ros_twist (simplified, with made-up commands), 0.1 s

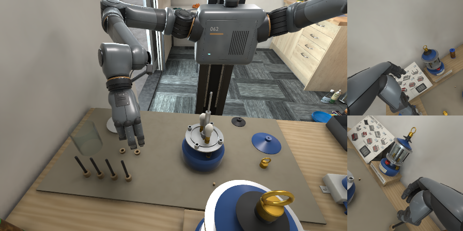R 643 -311 201, 10 5 -99, 94 33 11, 30, tips 17 24 124, 26 70 125, 6 70 124, -13 40 67. L 610 119 500, -1 0 -100, -100 0 1, 96, tips 17 13 122, 29 -106 123, 6 -107 125, -18 -107 121. Base. Camera 952 -176 562, -75 -7 -66, -8 100 -2

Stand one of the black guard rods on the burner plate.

right_twist: {linear: {x: 0.068, y: -0.137, z: -0.075}, angular: {x: -0.01, y: -0.10, z: 0.34}}
right_gripper: {position: 0.029}
right_thumb: {thumb_x: 0.000, thumb_y: 0.000, thumb_z: 0.000}
right_index: {index_x: 0.000, index_y: 0.000, index_z: 0.000}
right_middle: {middle_x: 0.000, middle_y: 0.000, middle_z: 0.000}
right_ring: {ring_x: 0.000, ring_y: 0.000, ring_z: 0.000}
left_twist: {linear: {x: 0.000, y: 0.000, z: 0.000}, angular: {x: 0.00, y: 0.00, z: 0.00}}
left_gripper: {position: 0.096}
left_thumb: {thumb_x: 0.000, thumb_y: 0.000, thumb_z: 0.000}
left_index: {index_x: 0.000, index_y: 0.000, index_z: 0.000}
left_middle: {middle_x: 0.000, middle_y: 0.000, middle_z: 0.000}
left_ring: {ring_x: 0.000, ring_y: 0.000, ring_z: 0.000}
cmd_vel: {linear: {x: 0.000, y: 0.000}, angular: {z: 0.00}}
